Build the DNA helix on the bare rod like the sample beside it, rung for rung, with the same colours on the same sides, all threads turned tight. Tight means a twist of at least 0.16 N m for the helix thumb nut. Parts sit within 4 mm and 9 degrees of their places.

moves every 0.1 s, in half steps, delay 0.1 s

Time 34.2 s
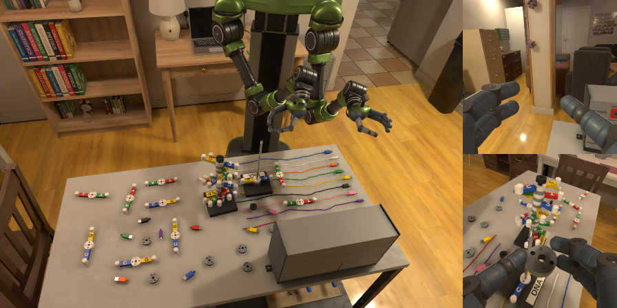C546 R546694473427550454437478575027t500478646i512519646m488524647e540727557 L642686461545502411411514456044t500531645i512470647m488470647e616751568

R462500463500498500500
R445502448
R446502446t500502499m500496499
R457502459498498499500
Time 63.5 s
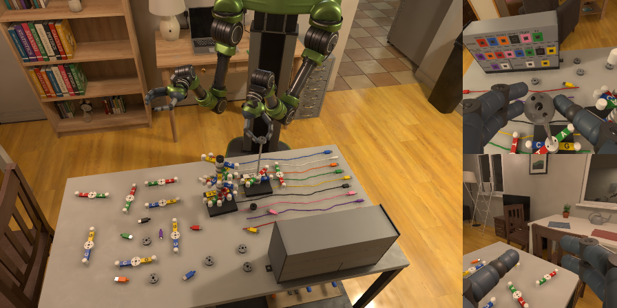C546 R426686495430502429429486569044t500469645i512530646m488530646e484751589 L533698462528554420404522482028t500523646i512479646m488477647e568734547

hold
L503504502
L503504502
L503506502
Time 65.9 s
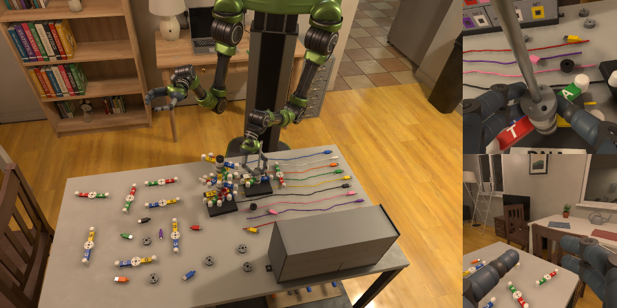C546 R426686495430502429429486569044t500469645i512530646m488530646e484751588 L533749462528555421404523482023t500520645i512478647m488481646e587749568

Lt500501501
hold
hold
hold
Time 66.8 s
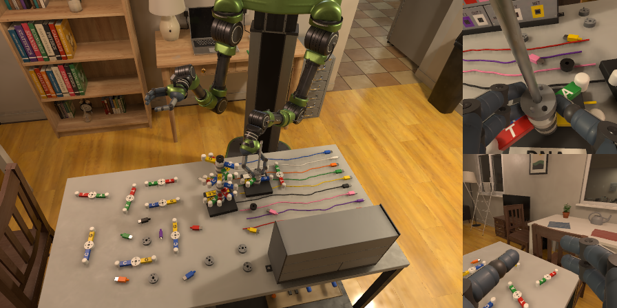C546 R426686495430502429429486569044t500469645i512530646m488530646e484751588 L533749462528555421404523482025t500520646i512477647m488481646e587749568

L502498501
hold
Lm500499501
Lt500503500i500499500m500496501
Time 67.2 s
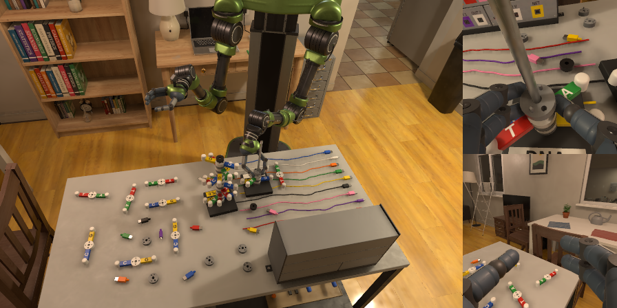C546 R426686495430502429429486569044t500469645i512530646m488530646e484751588 L533749462528555421404523482025t500520646i512477647m488480646e587749568

Lt500508500i500495500m500492501
Lt500511500i500492500m500490500
Lt500511500m500491500
Lt500509500i500495500
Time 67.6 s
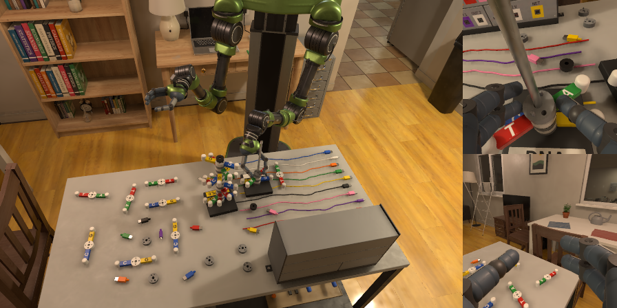C546 R426686495430502429429486569044t500469645i512530646m488530646e484751589 L533749462528555421404523482042t500530646i512471647m488471647e587749568

Lt500504500
Lt500501500
Lt500499500
L502490504497500501500
L501480506496500500500t500499500
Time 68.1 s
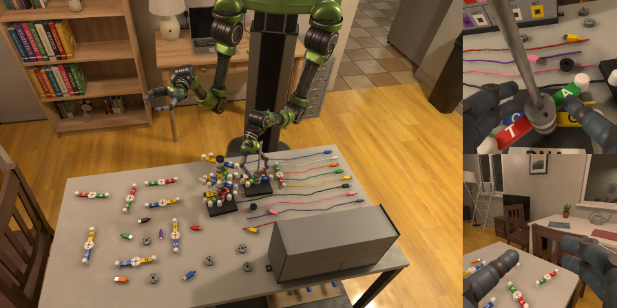C546 R426686495430502429429486569044t500469645i512530646m488530646e484751589 L533749462528555421404523482048t500533646i512469647m488469647e587749568

L500474507493500500500
L500472507493500500500
L500472507493500500500
L500472507494500499500
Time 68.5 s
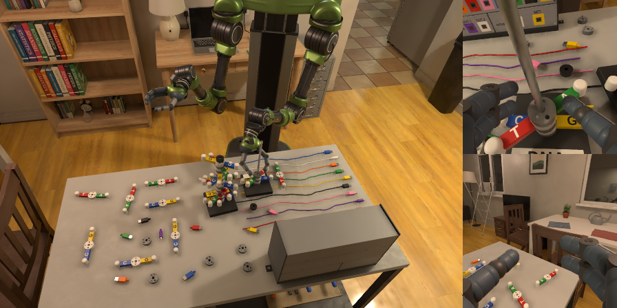C546 R426686495430502429429486569044t500469645i512530646m488530646e484751588 L533744463528552419404522481048t500533646i512469647m488468647e587749569

L501480506496500500500
hold
hold
hold
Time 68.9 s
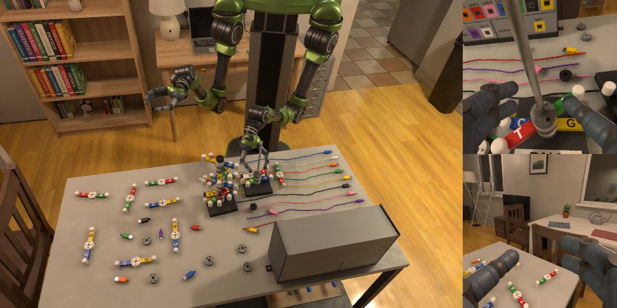C546 R426686495430502429429486569044t500469645i512530646m488530646e484751588 L533742463528550418404522481048t500533646i512469647m488468647e587749569

L502498501
L501492503t500499500i500501500m500501500
L500474507t500495499i500504499m500504499
L498456515t500499500i500501500m500501500
L490446539t500499500
L488452561500502500500
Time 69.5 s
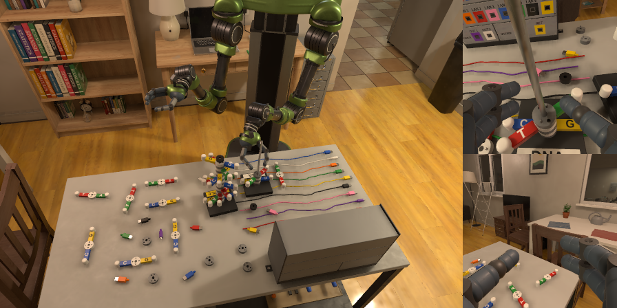C546 R426686495430502429429486569044t500469645i512530646m488530646e484751588 L532736466528550418404522481044t500531645i512470647m488470647e585749568

L520476566500514500500
L563504558500528500500
L604530545500538500500
L624544539500542500500
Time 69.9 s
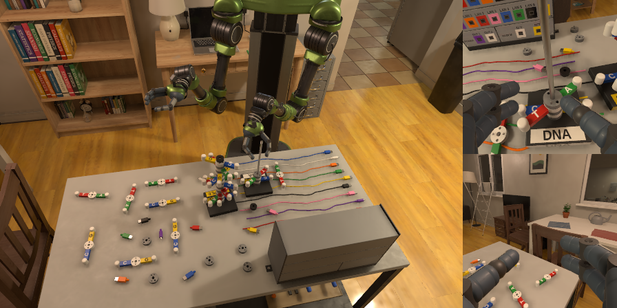C546 R426686495430502428429486569044t500469645i512530646m488530646e484751589 L539735476516550415403522494044t500531645i512470647m488470647e595752577

L627558531500544500500
L615566519500542500500
L585574507500536500500
L551572496500526500500
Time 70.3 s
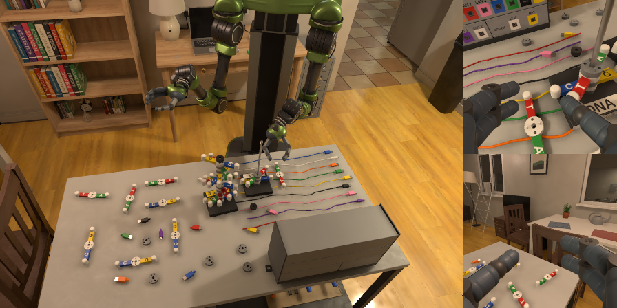C546 R426686495430502428429486569044t500469645i512530646m488530646e484751588 L559746480494550414404522519044t500531645i512470647m488470647e609754595

L523550493
L509524496
hold
L501500503500500500500
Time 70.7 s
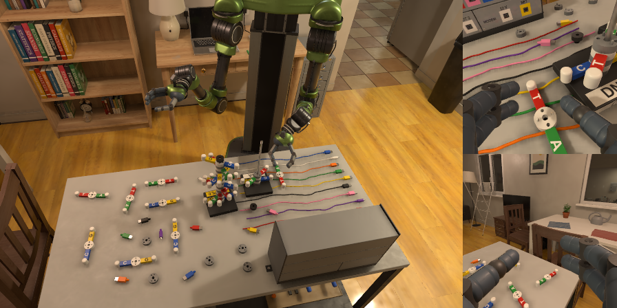C546 R426686495430502429429486569044t500469645i512530646m488530646e484751588 L562753479489550414406522525044t500531645i512470647m488470647e610754598

hold
hold
L499526494
L497550489
L497564489
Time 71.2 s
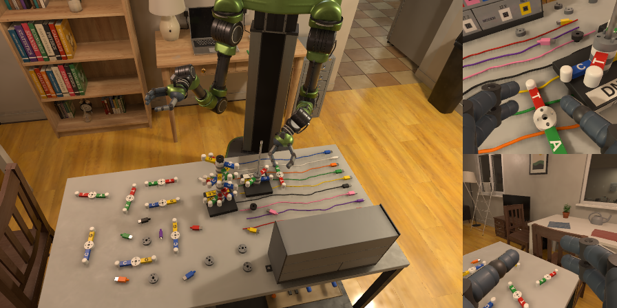C546 R426686495430502428429486569044t500469645i512530646m488530646e484751588 L561756478489550414406522525044t500531645i512470647m488470647e610754598

L499558494
L500544500
L501532503t500496500i500505500m500505500
L502516501t500495500
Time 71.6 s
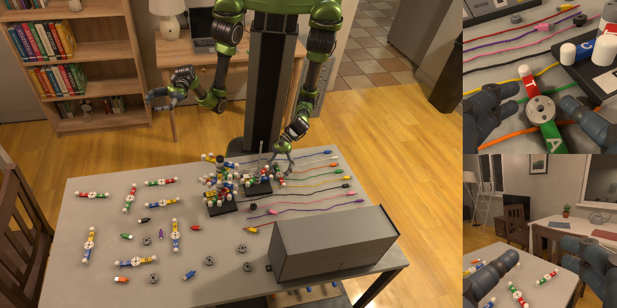C546 R426686495430502428429486569044t500469645i512530646m488530646e484751588 L561765477489550414406522525043t500530645i512471647m488470647e610754600

Lt500495500i500505500m500505500
Lt500495500i500505500m500505500
Lt500497499i500503499m500503499
Lt500487496i500510497m500510497
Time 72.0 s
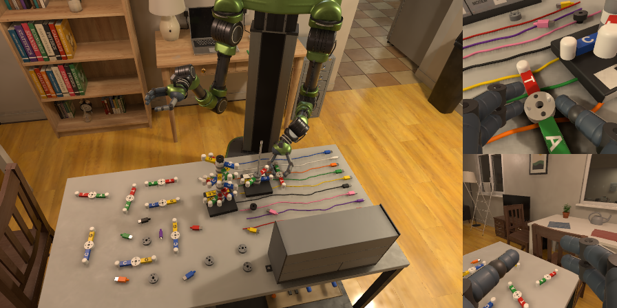C546 R426686495430502429429486569044t500469645i512530646m488530646e484751588 L561766477489550414406522525031t500524645i512477647m488476647e610754600

Lt500480493i500515495m500516495
Lt500488496i500509497m500511497
L501496503t500494498i500502500m500511497
L501486503t500498500i500497502m500510498
